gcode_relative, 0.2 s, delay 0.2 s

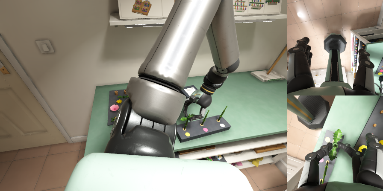R -138 -524 143, 33 22 -92, 67 -74 7, 10, tips 0 -15 145, 23 84 142, 0 13 147, -23 84 142. L 484 33 334, 0 0 -100, 0 -100 0, 126, tips 0 76 145, 23 -74 147, 0 -74 147, -23 -74 147. Base. Head -86 41. Camera 58 -87 644, 5 -76 -65, -100 -7 0

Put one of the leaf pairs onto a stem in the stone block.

T1 G91 G1 X-0.1 Y-0.1 Z-5.1 A0.0 B0.0 C0.0 S0.0
